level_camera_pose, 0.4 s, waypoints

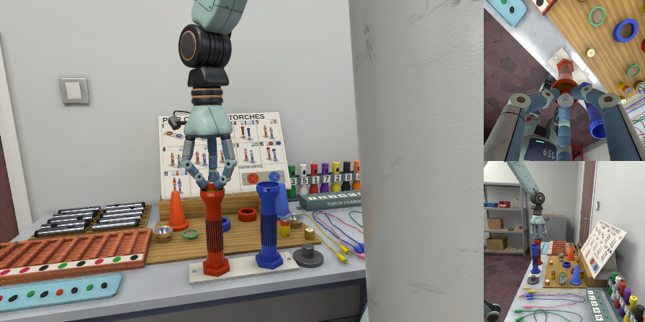R -65 149 558, 0 100 -1, 87 1 49, 20, tips 0 -16 146, 17 9 146, -16 9 146. Base. Camera 351, -1 19 98, 100 3 0
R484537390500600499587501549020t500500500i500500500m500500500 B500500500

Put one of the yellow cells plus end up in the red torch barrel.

R484537390500600500587500549022t500498500i502502500m498502500
